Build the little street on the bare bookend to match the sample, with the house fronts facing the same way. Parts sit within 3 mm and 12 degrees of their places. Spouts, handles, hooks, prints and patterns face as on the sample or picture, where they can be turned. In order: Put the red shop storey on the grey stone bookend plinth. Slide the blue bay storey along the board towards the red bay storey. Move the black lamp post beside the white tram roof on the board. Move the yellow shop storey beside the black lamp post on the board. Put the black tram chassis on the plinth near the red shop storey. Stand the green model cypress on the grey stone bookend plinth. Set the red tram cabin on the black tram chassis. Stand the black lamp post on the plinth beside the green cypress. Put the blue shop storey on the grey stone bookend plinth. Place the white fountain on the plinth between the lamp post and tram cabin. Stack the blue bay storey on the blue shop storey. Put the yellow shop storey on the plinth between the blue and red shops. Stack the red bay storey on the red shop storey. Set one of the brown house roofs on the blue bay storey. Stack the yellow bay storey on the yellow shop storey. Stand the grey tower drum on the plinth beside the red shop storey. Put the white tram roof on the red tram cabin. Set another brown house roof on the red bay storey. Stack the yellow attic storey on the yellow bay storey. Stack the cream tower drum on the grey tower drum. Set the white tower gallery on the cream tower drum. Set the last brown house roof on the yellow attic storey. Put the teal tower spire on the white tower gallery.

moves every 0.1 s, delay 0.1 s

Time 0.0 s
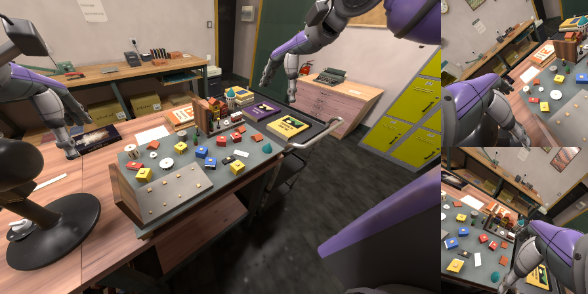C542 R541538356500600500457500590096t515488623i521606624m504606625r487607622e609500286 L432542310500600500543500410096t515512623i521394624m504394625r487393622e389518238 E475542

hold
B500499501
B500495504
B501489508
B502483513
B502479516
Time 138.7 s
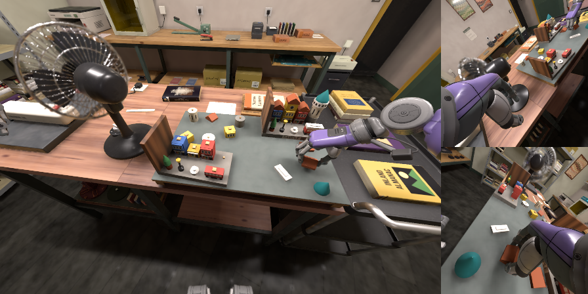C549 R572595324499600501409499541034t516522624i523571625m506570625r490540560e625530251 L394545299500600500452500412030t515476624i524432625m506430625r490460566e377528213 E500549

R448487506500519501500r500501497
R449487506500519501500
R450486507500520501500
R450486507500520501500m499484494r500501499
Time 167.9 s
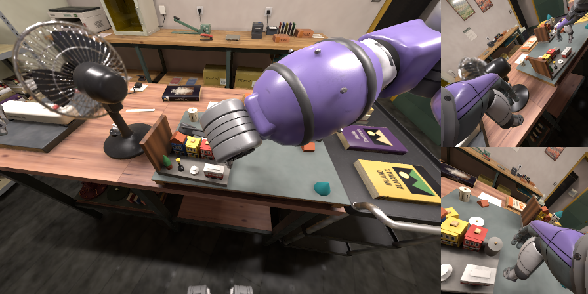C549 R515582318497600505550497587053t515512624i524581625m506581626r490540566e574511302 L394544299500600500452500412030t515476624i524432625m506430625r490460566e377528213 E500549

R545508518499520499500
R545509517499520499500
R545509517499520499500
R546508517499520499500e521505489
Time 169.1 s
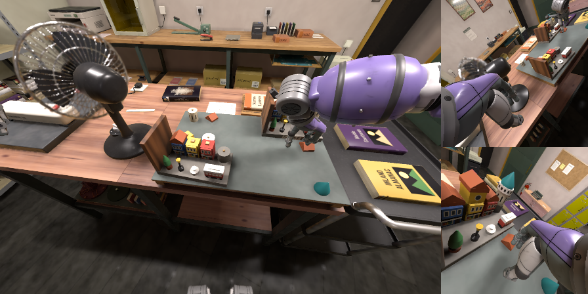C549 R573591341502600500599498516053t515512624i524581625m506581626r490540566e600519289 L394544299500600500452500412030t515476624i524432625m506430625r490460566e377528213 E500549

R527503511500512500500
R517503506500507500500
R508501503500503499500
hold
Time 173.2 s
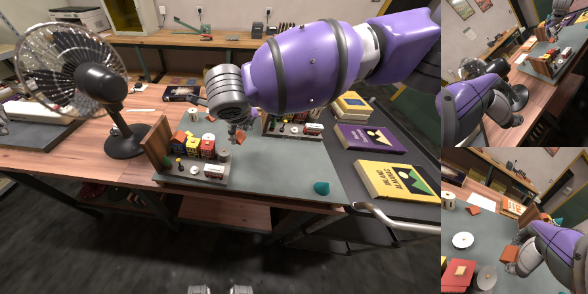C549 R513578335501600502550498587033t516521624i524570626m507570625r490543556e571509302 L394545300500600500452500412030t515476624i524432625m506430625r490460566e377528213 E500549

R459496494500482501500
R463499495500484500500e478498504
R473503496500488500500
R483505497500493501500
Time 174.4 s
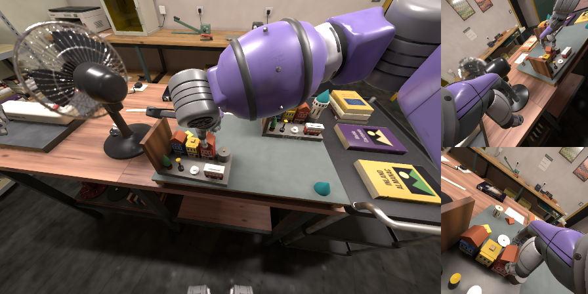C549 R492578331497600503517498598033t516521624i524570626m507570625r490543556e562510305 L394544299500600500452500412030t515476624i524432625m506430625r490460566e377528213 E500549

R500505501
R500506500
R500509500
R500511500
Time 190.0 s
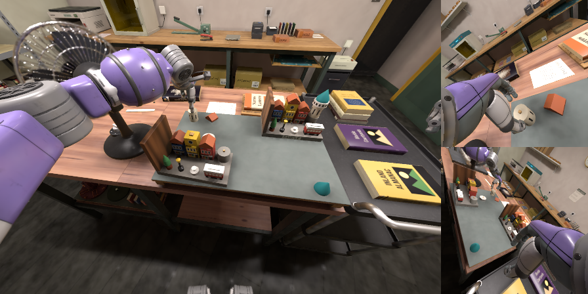C549 R609545300500600500451500587046t515516624i523578626m507577625r490540566e627529214 L471585387500600501516501401053t515487624i524419625m506419626r490460566e429537303 E500549

hold
L500503500
L500508499
L500514499
L499518500
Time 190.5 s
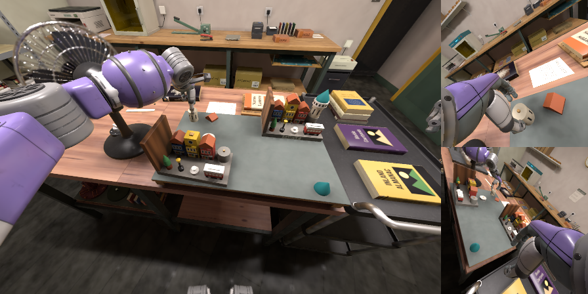C549 R609545300500600500451500587046t515516624i523578626m507577625r490540566e627529215 L471588387500600501516500401053t515487624i524419625m506419626r490460566e429538302 E500549

L499519500
L500519500
L500514500
L500510500t500496500i500503500m500503500
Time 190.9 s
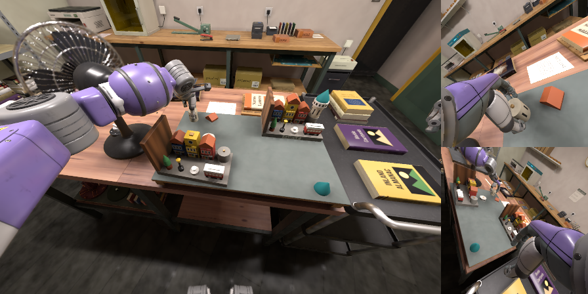C549 R609545300500600500451500587046t515516624i523578626m507577625r490540566e627529215 L471596387500600500516500401053t515487624i524419625m506419626r490460566e429542302 E500549

L500506500t500494500i500505500m500505500
L500504500t500494500i500505500m500505500
Lt500496500i500505500m500505500
Lt500496500i500505500m500505500
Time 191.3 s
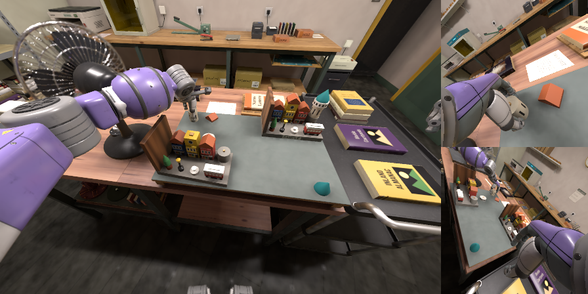C549 R609545300500600500451500587046t515516624i523578626m507577625r490540566e627529215 L471597387500600501516501401042t515481624i524424625m506424626r490460566e429543302 E500549

Lt500496500i500505500m500505500
Lt500496500i500505500m500505500
Lt500500499i500501500m500501500
L500499500t501485497i499507499m500507498r500500499
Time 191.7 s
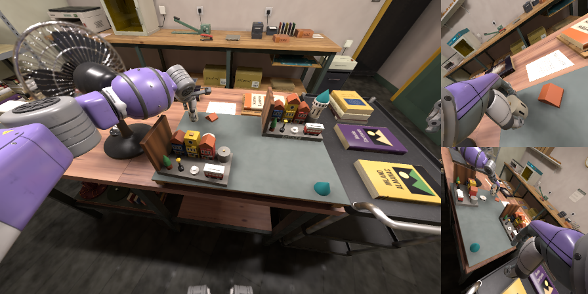C549 R609545300500600500451500587046t515516624i523578626m507577625r490540566e627529215 L471597387500600501516501401036t515480625i524429626m506429626r490460566e429543302 E500549

L500496500t503470491i498513497m500513495r500500497
L501492499t504460485i498519494m499519492
L503486495499502500500t504462485i498520494r500500497
L507483489499505500500t504461484i498522493m500521491r500500497
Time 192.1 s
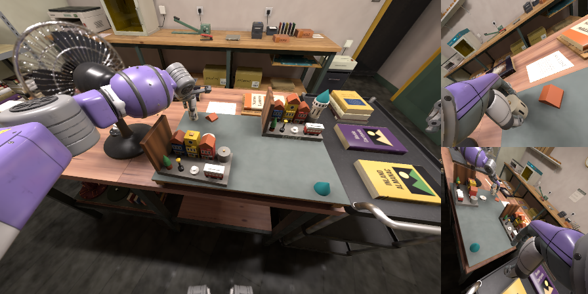C549 R609545300500600500451500587046t515516624i523578626m507577625r490540566e627529215 L472594386500600500515500401032t515476624i524429625m505430625r490460563e429542302 E500549

L513479478500510500500r500500497e483488495
L518477467500514500500r500500497
L523473459500517500500
L525474455499519500500r500499497
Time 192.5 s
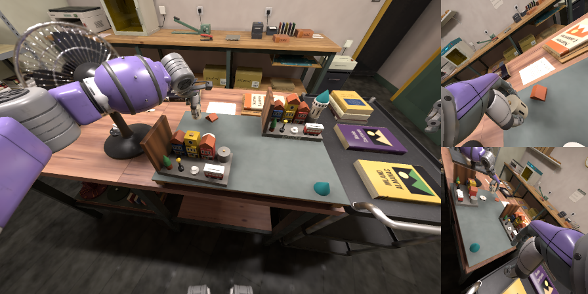C549 R609545300500600500451500587046t515516624i523578626m507577625r490540566e627529215 L477587377500600500501500400032t515476624i525430625m507430625r490460559e423538300 E500549

L526472454499520500500
L526473455499520500500e486487494
L526475455499520500500t505461484r500499499e490487496
L526477454499520500500e493489497
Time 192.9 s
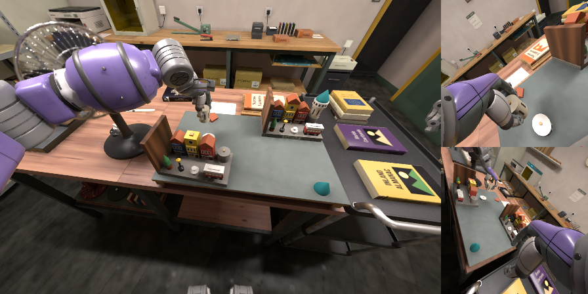C549 R609545300500600500451500587046t515516624i523578626m507577625r490540566e627529215 L489574356500600501470500405031t515476624i525430625m507430625r490459557e415533297 E500549

L526482454499520500500e496492498
L526486454500520500500m498520492r500499499e498494499
L525494457499519500500e500498500
L523501461499517500500e501501501
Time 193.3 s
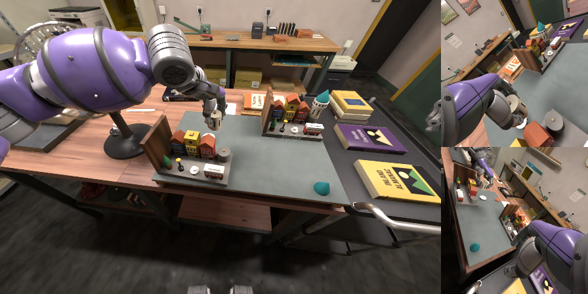C549 R609545300500600500451500587046t515516624i523578626m507577625r490540566e627529215 L498569339499600501447501415031t515476624i525430625m506430625r490458556e414530296 E500549

L517510472499513500500
L511519482499508500500
L505524492499504499500
L501525497
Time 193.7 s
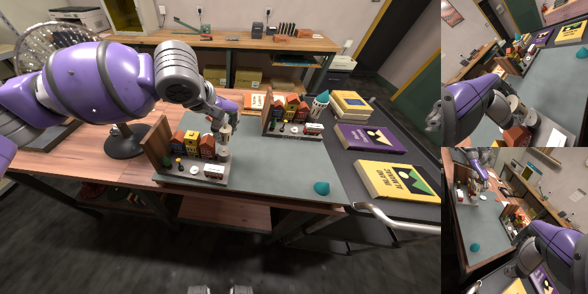C549 R609545300500600500451500587046t515516624i523578626m507577625r490540566e627529215 L505574329499600500435500424031t515476624i525430625m506430625r490457555e415532297 E500549

L499520500
L500512500
L500506500
hold
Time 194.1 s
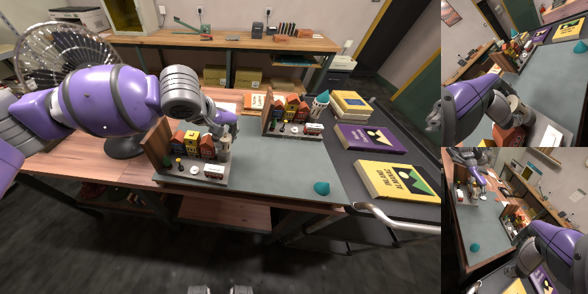C549 R609545300500600500451500587046t515516624i523578626m507577625r490540566e627529215 L505581329500600500434500425031t515476624i525430625m506430625r490457555e414538296 E500549

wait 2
L499501500
L499502499500500499500
L499503499
L499503500500500499500
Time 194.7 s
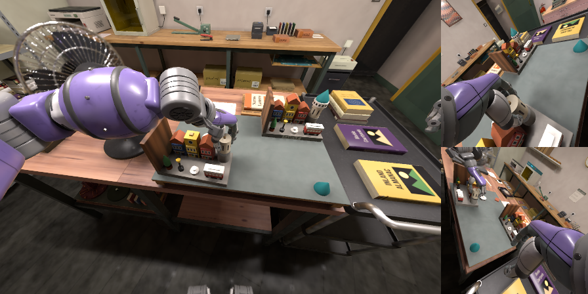C549 R609545300500600500451500587046t515516624i523578626m507577625r490540566e627529215 L504582328501600500434500425031t515476624i525430625m506430625r490457555e413538295 E500549

L500504500
L500506500
L500508500
L500509501
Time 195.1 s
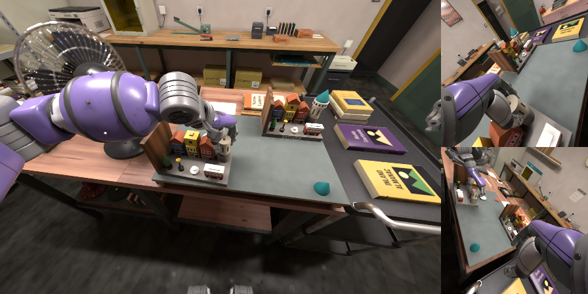C549 R609545300500600500451500587046t515516624i523578626m507577625r490540566e627529215 L504583329502600500434501425031t515476624i525430625m506430625r490457555e413540295 E500549

L500510501
L500513500
L499513500
hold
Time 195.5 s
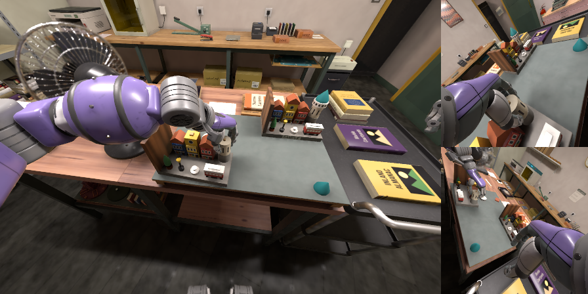C549 R609545300500600500451500587046t515516624i523578626m507577625r490540566e627529215 L505584329502600501434502425031t515477624i524430625m505431625r490457555e413540295 E500549

hold
hold
L499507500t503469490i498515496m500515495
L499502500t501489498i499505499m500505499
L499501500t500501500i500499500m499500500
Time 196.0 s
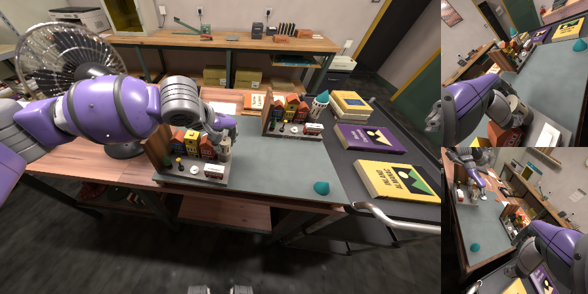C549 R609545300500600500451500587046t515516624i523578626m507577625r490540566e627529215 L504584329502600500434501425032t515477624i525430625m506430625r490457555e413540295 E500549

L500501500t500501500i500499500m500499500
Lt500501500i500499500m500499500
L500500500t500502500i500498500m500498500
Lt500506500i500495500m500495500r500501502
L500498500t500504500r500501504
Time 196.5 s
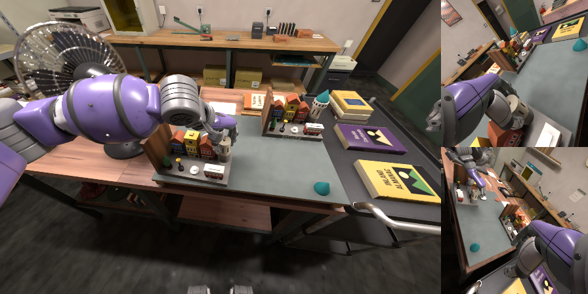C549 R609545300500600500451500587046t515516624i523578626m507577625r490540566e627529215 L504584328501600500434501425038t515480624i525427625m505427625r490457556e413540295 E500549

L500495500t500506500i499492500m501492500r500501505e499494501
L500491500t500509500i499489500m501489500r500501505e499491501
L500484500i499492500r500501505
L499478501i500496500r500501505
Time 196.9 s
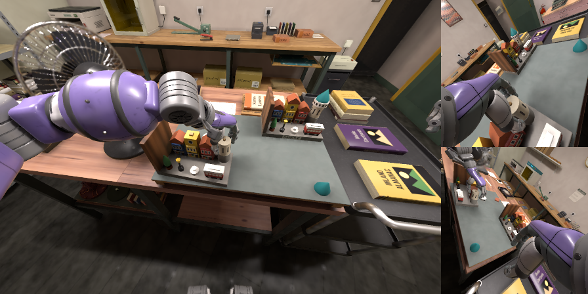C549 R609545300500600500451500587046t515516624i523578626m507577625r490540566e627529215 L504582328501600500434501425054t515488624i524418625m506419625r490459561e413538295 E500549

L497477505m500499500
L494479511
L489482520500499500500
L484486528500498501500
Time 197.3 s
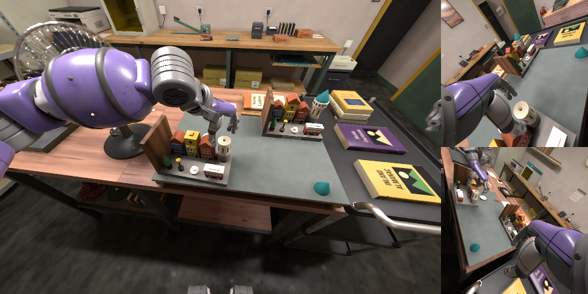C549 R609545300500600500451500587046t515516624i523578626m507577625r490540566e627529215 L503573331502600500434501425063t515492624i524414625m506414625r490460566e413533296 E500549

L481492533
L481497534
L481505533500499501500
L482512531501498501500e499503499
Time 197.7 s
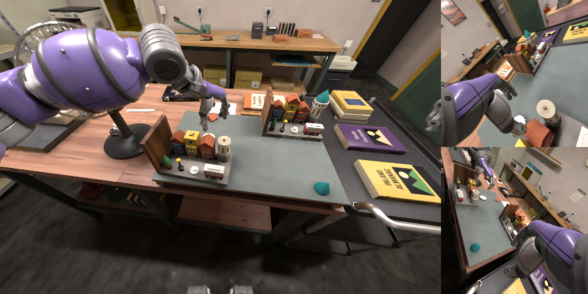C549 R609545300500600500451500587046t515516624i523578626m507577625r490540566e627529215 L496569343501600499435500424064t515493624i524414625m506414625r490460566e412532295 E500549

L486522524e499507499
L491529516
L496534508
L499534503
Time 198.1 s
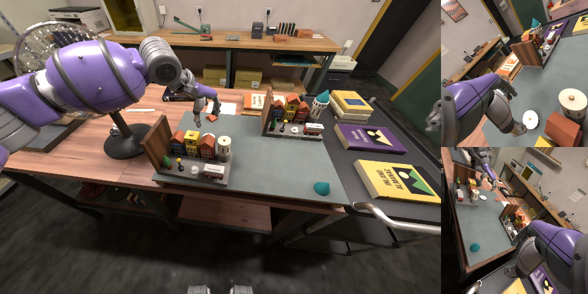C549 R609545300500600500451500587046t515516624i523578626m507577625r490540566e627529215 L490577353500600500437500423064t515493624i524414625m506414625r490460566e411535294 E500549

L500533499
L500529499
L500520500
L500513500
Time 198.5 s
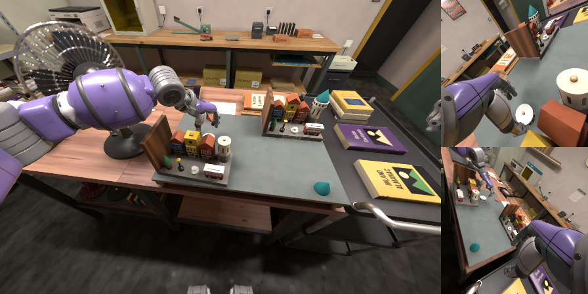C549 R609545300500600500451500587046t515516624i523578626m507577625r490540566e627529215 L490590354500600500437500423064t515493624i524414625m506414625r490460566e412542294 E500549

L500506500
hold
hold
L500503500
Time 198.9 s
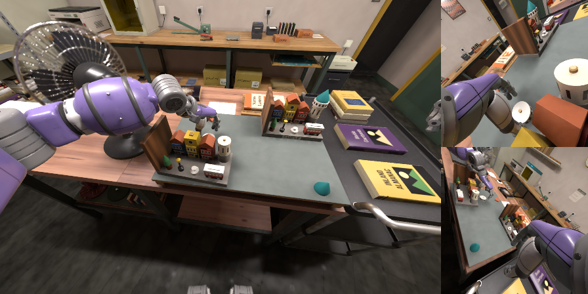C549 R609545300500600500451500587046t515516624i523578626m507577625r490540566e627529215 L490594354500600500437500423064t515493624i524414625m506414625r490460566e412543293 E500549

L500506500
L500510500
L500511500
L500510499e501501500
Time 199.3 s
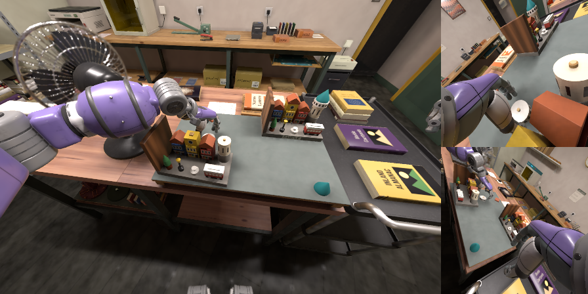C549 R609545300500600500451500587046t515516624i523578626m507577625r490540566e627529215 L490596354500600500437500423064t515493624i524414625m506414625r490460566e412544293 E500549

L500507500t500497500i500503500m500503500
L500504500500499500500t500495500i500505500m500505500
L500504500t500495500i500505500m500505500
Lt500495500i500505500m500505500
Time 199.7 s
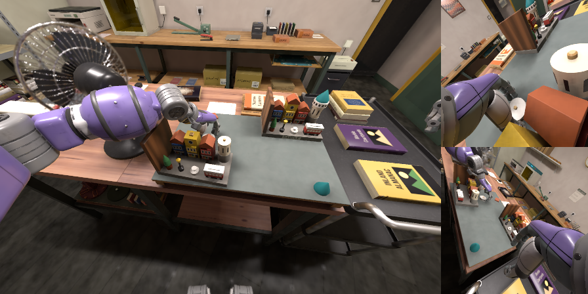C549 R609545300500600500451500587046t515516624i523578626m507577625r490540566e627529215 L490599354500600500437500422056t515489624i524418625m506418625r490460566e412545293 E500549

L500500500t500496500i500505500m500505500
Lt500496500i500505500m500505500
Lt500496500i500505500m500505500
Lt500501500i500502500m500505500
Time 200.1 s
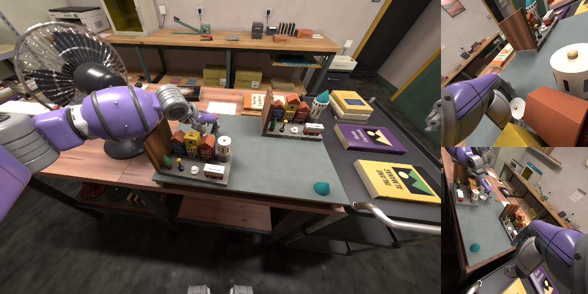C549 R609545300500600500451500587046t515516624i523578626m507577625r490540566e627529215 L490599354500600500437500422046t515485625i524424626m506424626r490460566e412545293 E500549

L500499500t501493499i499503499m500503499
L500496500t502477496i499510498m500509497r500500498
L500491500t503463490i498516497m500515495r500500497
L500484500t503461488i498519496m499517494r500500497
L500476500t503461487i498522495m499520493r500500497
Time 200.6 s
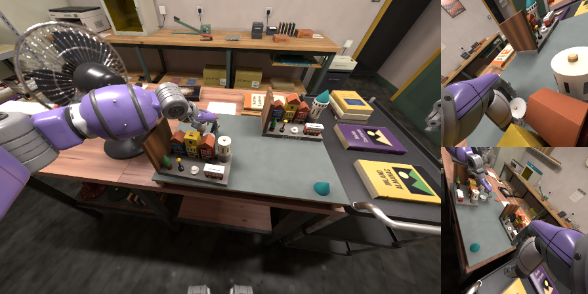C549 R609545300500600500451500587046t515516624i523578626m507577625r490540566e627529215 L490598354500600500437500422043t515483624i524425625m506425625r490460564e412545293 E500549

L500468500r500500497
L501463499r500500497
L503461495500501500500t503468491i498518496m500516495r500500497
L507463489t502472493i498516497m500514496r500499497e500480503
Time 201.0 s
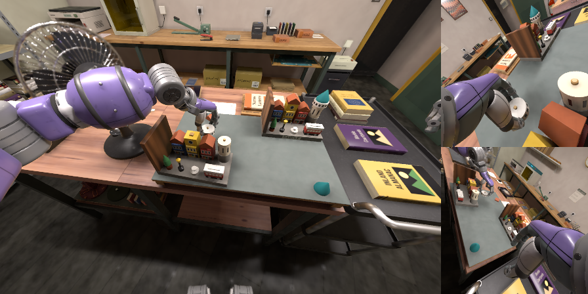C549 R609545300500600500451500587046t515516624i523578626m507577625r490540566e627529215 L490584353500600500437500422042t515482624i524425625m505426625r490460560e411538294 E500549

L512465480500502500500
L517472472499503500500r500499498
L519480469499503500500
L519488468499503500500r500499499
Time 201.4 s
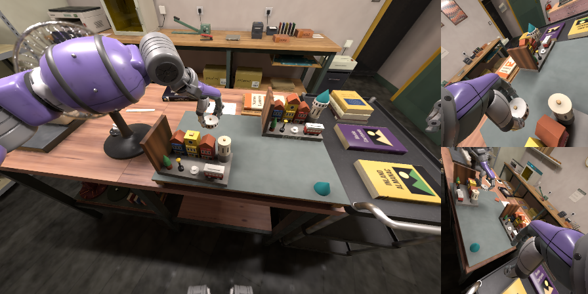C549 R609545300500600500451500587046t515516624i523578626m507577625r490540566e627529215 L494572346500600500435500424042t515483624i524425626m506426625r490459557e411532295 E500549

L519495468500503500500t503468491i498518496m500516495r499498499
L518500470500503500500t504464489i498520495m500518494
L515504476500503500500t503465489i498519495m500517494
L510506484t503464489i498520495e503499502
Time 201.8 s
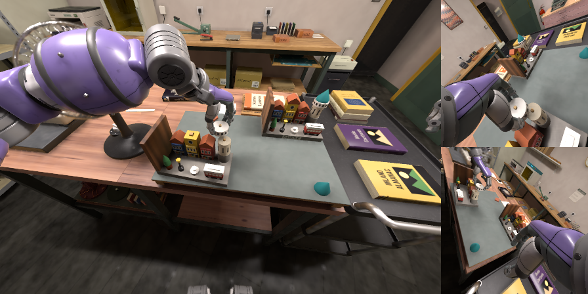C549 R609545300500600500451500587046t515516624i523578626m507577625r490540566e627529215 L503569332500600500432500427042t515483624i524425626m506426625r489457555e414531296 E500549

L504504492t503472493i498516497m500514496
L501501498
hold
hold
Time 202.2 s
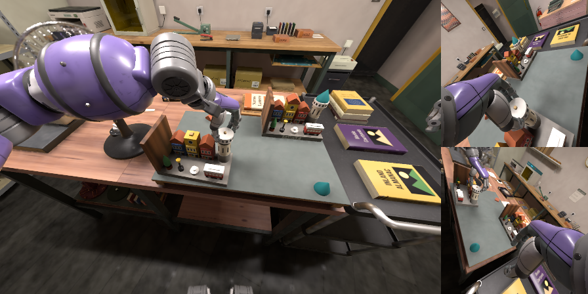C549 R609545300500600500451500587046t515516624i523578626m507577625r490540566e627529215 L505570329500600500431500427042t515483624i524425626m506426625r489457555e414531296 E500549

L499501500498500498500
L498502500497500496500
L498503500
L499503500
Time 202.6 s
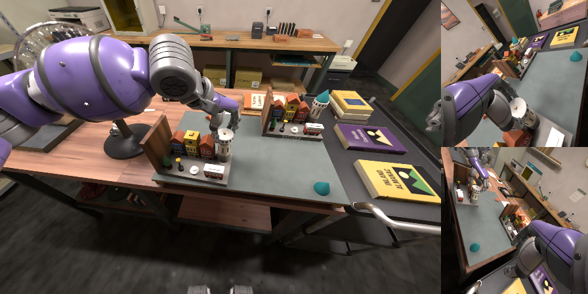C549 R609545300500600500451500587046t515516624i523578626m507577625r490540566e627529215 L504571329503600498431500427042t515483624i524425626m506426625r489457555e413532296 E500549

L500504500
L501506500
L500507500
L500510500t503468491i498518496m500515495
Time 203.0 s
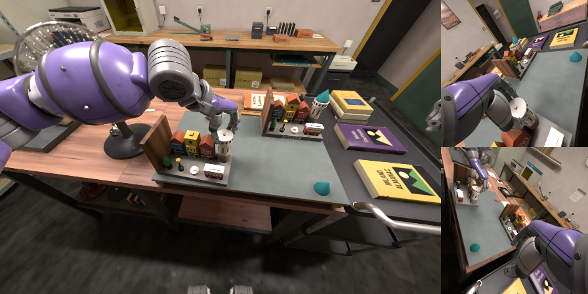C549 R609545300500600500451500587046t515516624i523578626m507577625r490540566e627529215 L504572329503600498431501427042t515483624i524425626m506426625r489457555e413533296 E500549

L500511500t503464489i498520495m500517494
L500512500t504461487i498522494m500519493
hold
Lt504460487i497520495
